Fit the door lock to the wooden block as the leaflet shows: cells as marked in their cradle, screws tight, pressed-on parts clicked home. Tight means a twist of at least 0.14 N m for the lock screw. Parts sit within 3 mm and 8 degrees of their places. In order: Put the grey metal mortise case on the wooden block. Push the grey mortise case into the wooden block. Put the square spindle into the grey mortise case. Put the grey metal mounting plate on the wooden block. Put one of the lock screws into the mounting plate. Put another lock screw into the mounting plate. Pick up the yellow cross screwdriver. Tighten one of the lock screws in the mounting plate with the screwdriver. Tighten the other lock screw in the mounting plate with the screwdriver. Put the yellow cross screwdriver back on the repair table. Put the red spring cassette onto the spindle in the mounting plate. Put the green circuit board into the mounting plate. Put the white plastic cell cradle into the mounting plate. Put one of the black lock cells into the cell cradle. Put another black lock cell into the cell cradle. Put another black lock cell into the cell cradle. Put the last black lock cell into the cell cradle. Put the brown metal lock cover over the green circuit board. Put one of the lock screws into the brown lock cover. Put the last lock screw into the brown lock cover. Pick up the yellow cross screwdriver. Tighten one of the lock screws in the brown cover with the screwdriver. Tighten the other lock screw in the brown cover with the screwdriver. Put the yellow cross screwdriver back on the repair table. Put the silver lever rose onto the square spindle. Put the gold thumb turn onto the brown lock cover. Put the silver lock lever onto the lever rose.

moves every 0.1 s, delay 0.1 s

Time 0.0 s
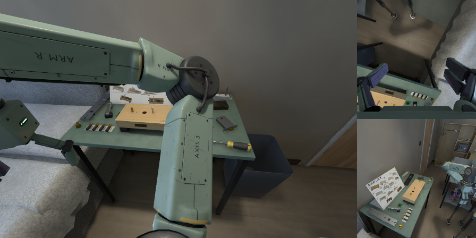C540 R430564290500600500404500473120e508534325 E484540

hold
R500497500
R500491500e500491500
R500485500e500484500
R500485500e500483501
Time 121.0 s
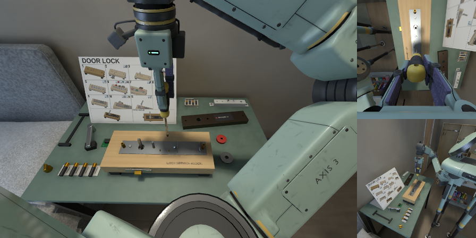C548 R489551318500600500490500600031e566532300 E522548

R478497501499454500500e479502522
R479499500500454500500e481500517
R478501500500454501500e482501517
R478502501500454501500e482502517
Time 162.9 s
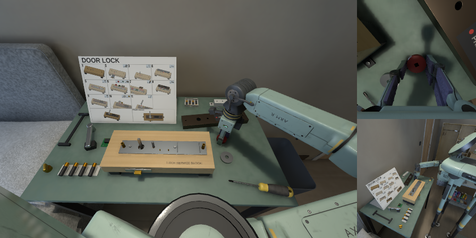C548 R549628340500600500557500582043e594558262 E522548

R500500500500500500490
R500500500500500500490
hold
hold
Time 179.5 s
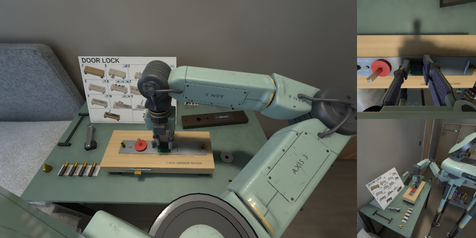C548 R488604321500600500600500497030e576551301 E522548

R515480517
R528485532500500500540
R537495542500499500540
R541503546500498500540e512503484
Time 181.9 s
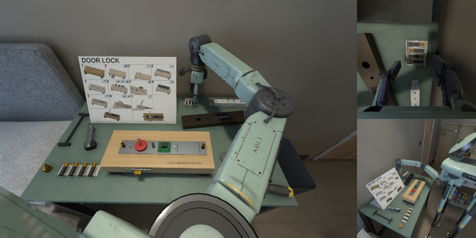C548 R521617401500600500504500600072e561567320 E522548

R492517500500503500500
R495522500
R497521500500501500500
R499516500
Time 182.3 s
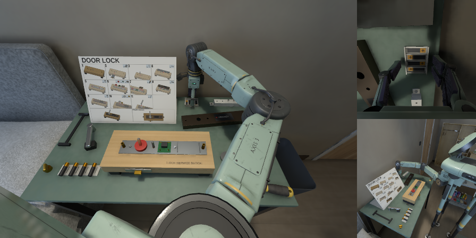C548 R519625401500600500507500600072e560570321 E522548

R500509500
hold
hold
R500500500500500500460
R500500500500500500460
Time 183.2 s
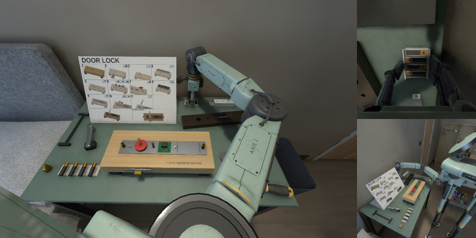C548 R519627401500600500507500600056e561572321 E522548

R500500500500500500490
R500500500500500500490
hold
hold
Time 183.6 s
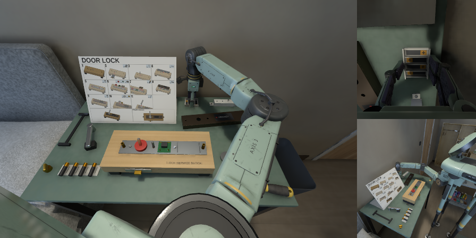C548 R519627401500600500507500600056e560572321 E522548

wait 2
R504494496
R511487490
R523482479
R534481469500499500500
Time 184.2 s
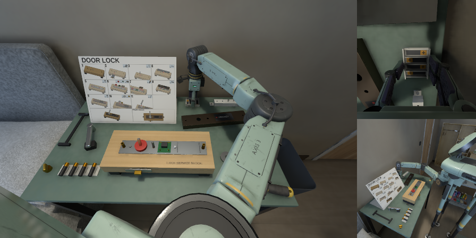C548 R523624398500600500507500600056e566569316 E522548

R540482463
R541482459
R534481454e532496458
R524478449499499500500
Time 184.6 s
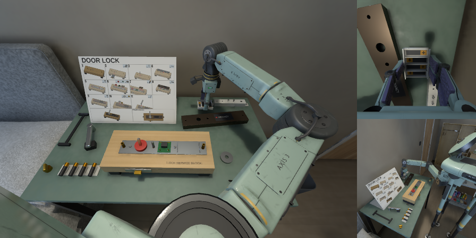C548 R541614379500600502506498600056e582566298 E522548

R506476447e521486461
R489475447e514471463
R475477450498499500500e507472473
R466478453
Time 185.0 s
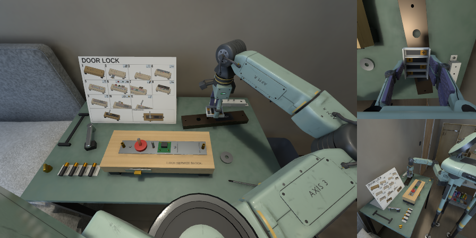C548 R539605359501600502505498600056e589557282 E522548

R464478455
R464477454499499501500
R465477453
R467479454
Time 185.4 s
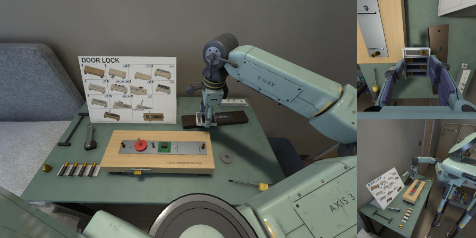C548 R524595339501600502503498600056e589550277 E522548

R469486455
R473495459
R481510471
R489522483
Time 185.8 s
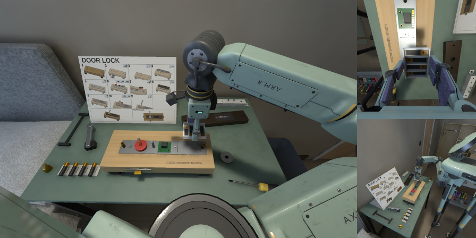C548 R511593319501600501503499600056e588545274 E522548

R495524493499499501500
R498520498
R499511499
hold
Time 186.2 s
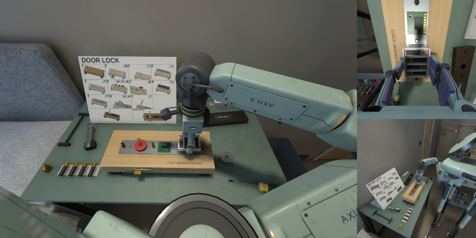C548 R510601317500600500502500600056e589549275 E522548

hold
hold
R500500501
R500501501
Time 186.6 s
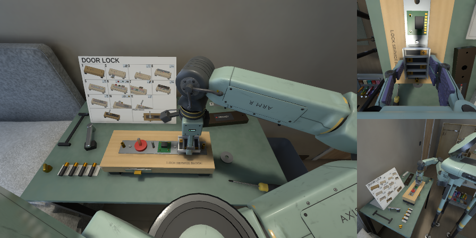C548 R510601317500600500502500600056e589549275 E522548

R500502501
R500503500500501500500
R500505500
R500505500
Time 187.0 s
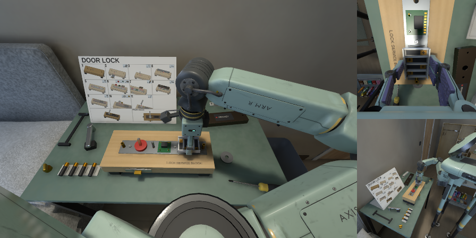C548 R510602318500600500503500600056e589549275 E522548

R500505500
R500506500
R500506500
R500505500
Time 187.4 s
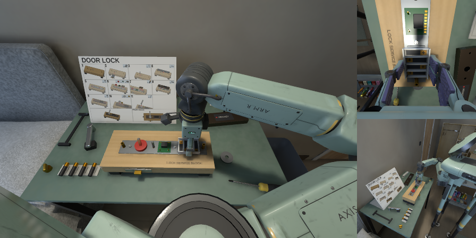C548 R510605318500600500503500600056e589550275 E522548

R500504500
R500500500
hold
hold
hold
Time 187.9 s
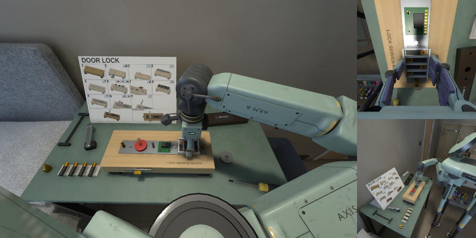C548 R510605318500600500503500600056e589550275 E522548

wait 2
R500503500
R500505500
R500507500
R500509500
hold
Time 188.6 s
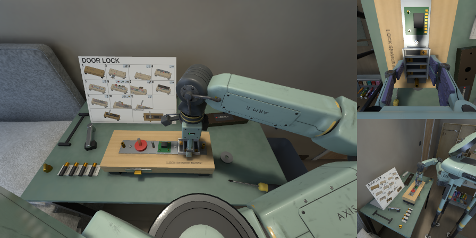C548 R510606318500600500503500600056e589551276 E522548

hold
R500503500
R500499500
R500498500
hold
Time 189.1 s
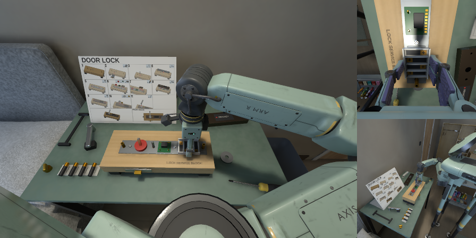C548 R510605317500600500503500600056e589551275 E522548

hold
R500500500
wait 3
R500500500500500500510
R500500500500500500509
hold
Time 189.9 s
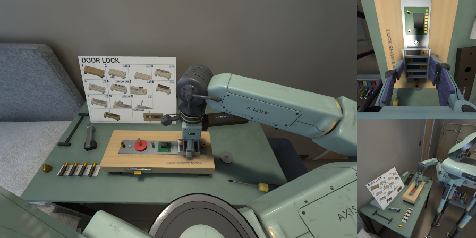C548 R510605318500600500503500600061e589551275 E522548

hold
hold
hold
R499489500
R497477500
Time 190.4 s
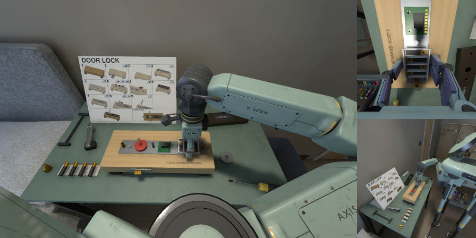C548 R510604317500600500503500600065e589550275 E522548

R485468499
R472466497
R458472496e473475536
R449484495e467485549
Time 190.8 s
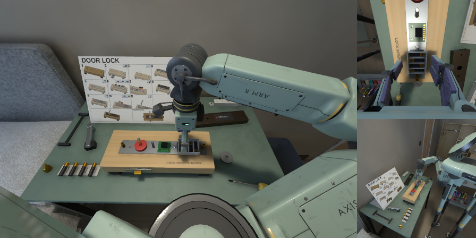C548 R498590317500600501503499600065e582540284 E522548

R443492495e460495559
R441498494e454504562
R438502494e447503558
R437505494e441506554
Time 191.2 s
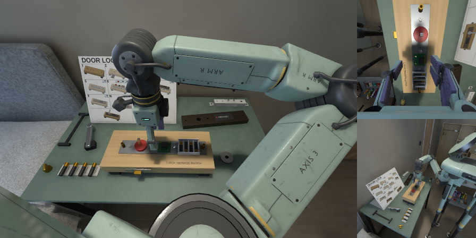C548 R473588314501600500503500600065e562539309 E522548

R438507494e438502544
R435508493e433507541
R436508493500500501500e434506531
R436509494e434504522
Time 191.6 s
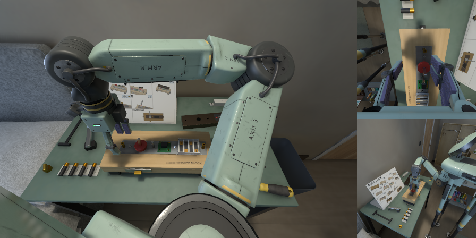C548 R445591311501600500503500600065e533541327 E522548

R437509494e433512519
R436509494e433513514
R437510494
R440512494
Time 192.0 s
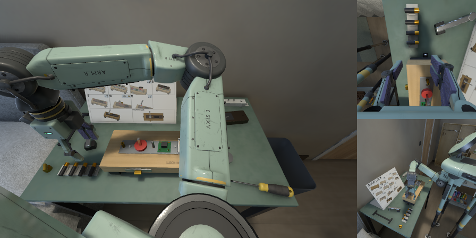C548 R421595309501600499503501600065e504544332 E522548

R448517495
R458522497
R472527499
R483531500
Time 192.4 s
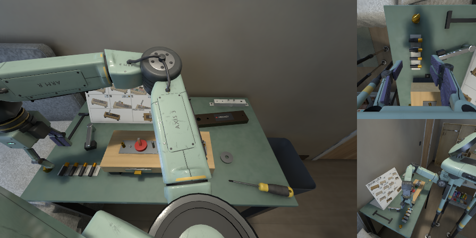C548 R400602307501600500503500600065e485548331 E522548

R492528501
R498521501
R500512500
R501505500
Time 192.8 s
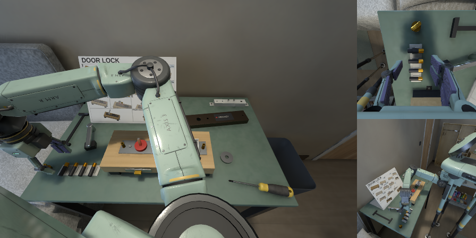C548 R397613307500600500503500600065e484552332 E522548

hold
R500500501
R499500501
R496505500
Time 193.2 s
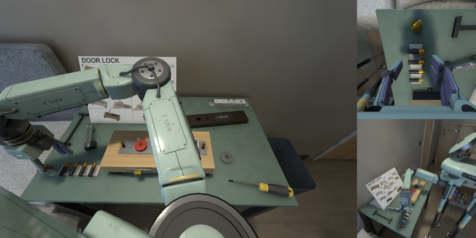C548 R397614307500600500503500600065e484552332 E522548

R493511499
R493517499
R496521499
R498520500
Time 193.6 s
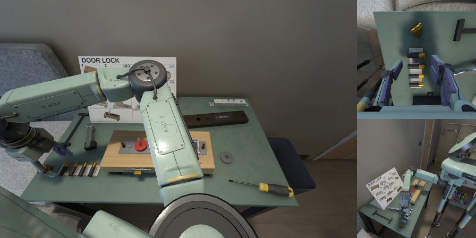C548 R394621306500600500503500600065e481555332 E522548

R499515500
R500508500
hold
R500501500
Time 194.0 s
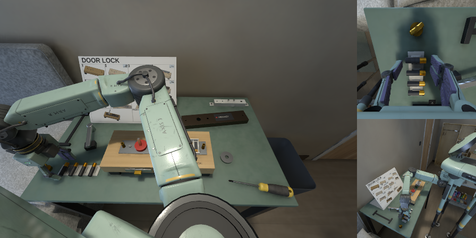C548 R394625307500600500503500600065e481557332 E522548

R500500500500500500460
R500500500500500500460
R500500500500500500460
R500500500500500500460
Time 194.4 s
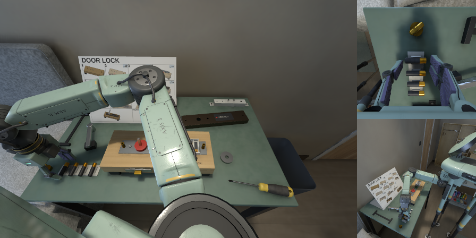C548 R394625307500600500503500600053e481557332 E522548

R500500500500500500460
R500500500500500500490
R500500500500500500490
R500500500500500500490
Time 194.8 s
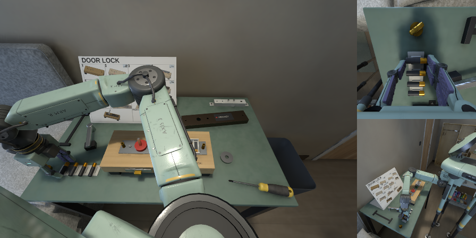C548 R394625307500600500503500600049e481557332 E522548

hold
hold
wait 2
R500491500
R502480500
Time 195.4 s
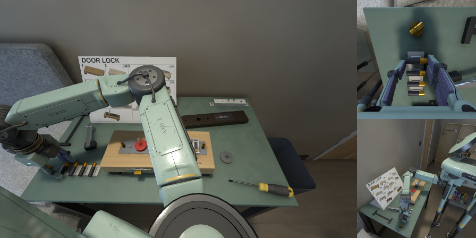C548 R394623306500600500503500600049e481557332 E522548

R507467501
R513460501
R523459502
R533462504
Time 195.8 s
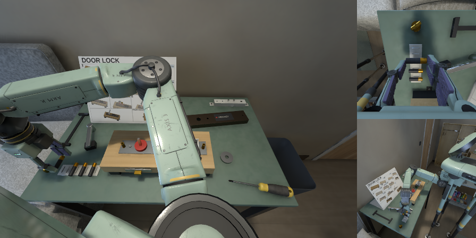C548 R402605307499600500503500600049e487549332 E522548

R542468505e540488503
R547474505
R552478506
R554482506
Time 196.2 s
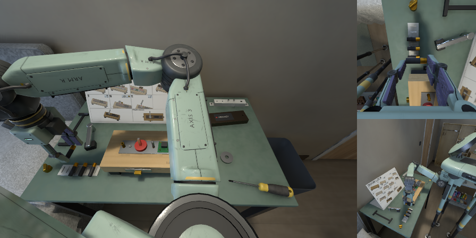C548 R420595309499600500503500600049e507544332 E522548

R558486506
R560489507
R560491507
R559492506e557513486
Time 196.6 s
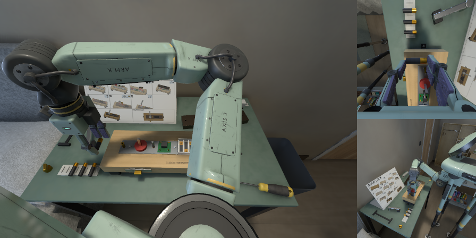C548 R448589312499600501503499600049e533544328 E522548

R560492506e556515482
R561492507e561502469
R561492507e560499461
R560493506e557498454
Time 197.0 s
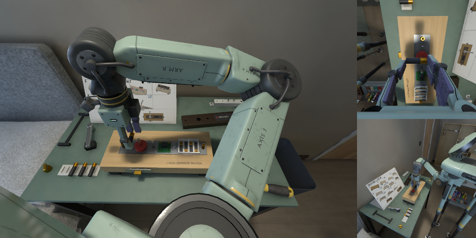C548 R471586314499600501503499600049e559547316 E522548

R560494507e554498448
R557495506e546496446
R552502506e539496445
R543511505e530505456
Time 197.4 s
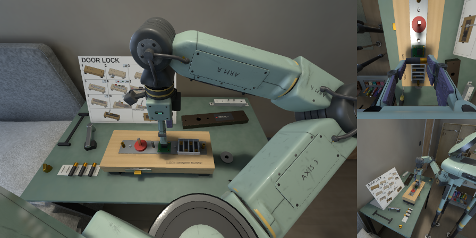C548 R496585317499600500503500600049e580547293 E522548

R529521503e520510470
R517526502e512502477
R508524501e507499485
R502518501e504503495
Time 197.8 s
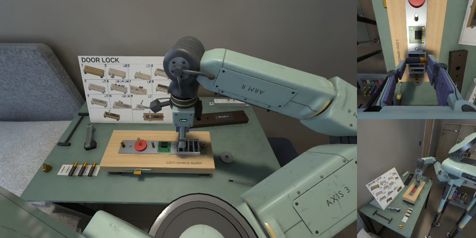C548 R505595318500600500503500600049e586549282 E522548

R500511501e502504499
R500504500
hold
hold
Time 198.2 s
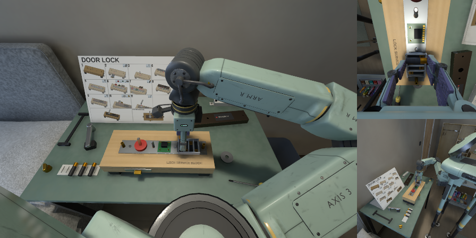C548 R505597318500600500503500600049e586550282 E522548

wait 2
R500502500
R500504500
R500505500
R500505499
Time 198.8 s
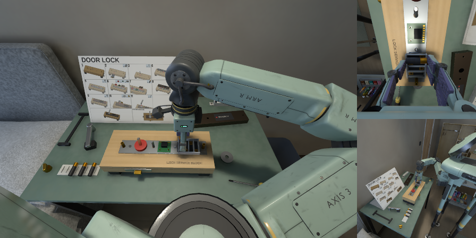C548 R505598318500600500503500600049e587550282 E522548

R500505499
R500505500
R501505500
R501506500
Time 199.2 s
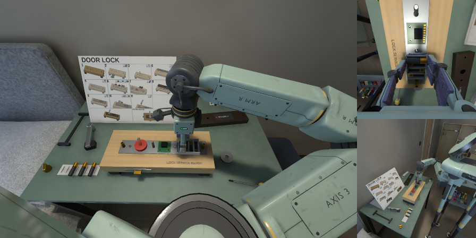C548 R505601318500600500503500600049e587551282 E522548

R500506500
R500505500
R500500500
hold
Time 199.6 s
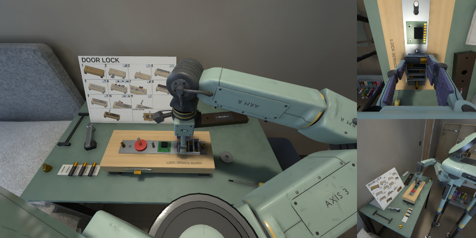C548 R505602318500600500503500600049e587552282 E522548

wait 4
R500500500500500500510
R500500500500499500509
hold
hold
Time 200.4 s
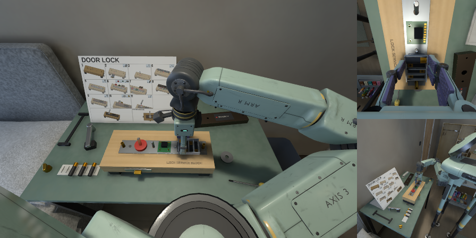C548 R505602318500600500502500600058e587552282 E522548

hold
hold
R499490500
R497479500500498500500
R485470499500488500500
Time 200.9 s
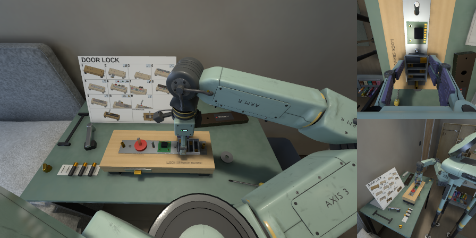C548 R504597318500600500501500600058e586550283 E522548

R471469497500476500506
R456479495500463500500
R446493494500455500500
R443502494499452500500
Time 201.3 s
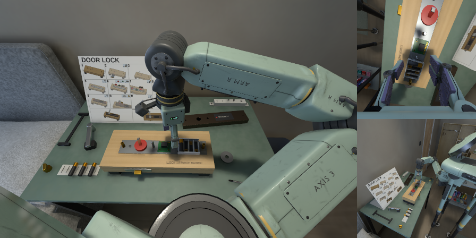C548 R490589316500600500461500592064e574546301 E522548

R441505494499451500500
R441507493500450501500
R441507493500450501500
R442506493500451501500
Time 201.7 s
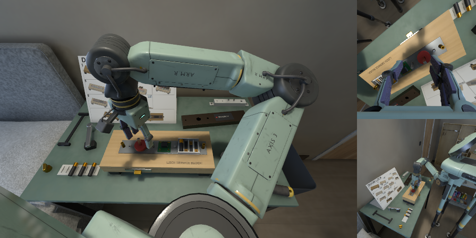C548 R465591313500600500409501542064e549549323 E522548

R441506493500451501500e439501527
R442507494500452501500e442496518
R442506494500451502500e440502515
R443506494500452502500
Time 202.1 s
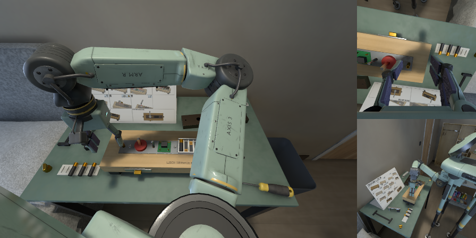C548 R439593311501600499405501469064e522550333 E522548

R443507494500452501500e440511508
R443508494501452501500e444499500
R442509494501452502500e446500496
R450514495500458502500e453510496
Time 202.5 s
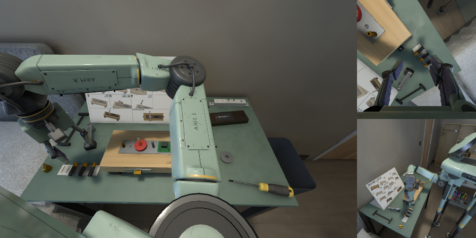C548 R415596308501600499450500414064e496552334 E522548

R458521496500464501500
R470527498501475501500
R483530499501486501500
R493527501500493501500
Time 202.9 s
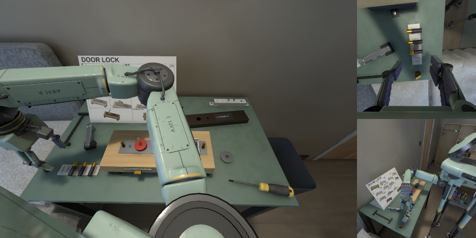C548 R398605306501600499494499400064e483559333 E522548

R498522501
R500513501
hold
R500500500
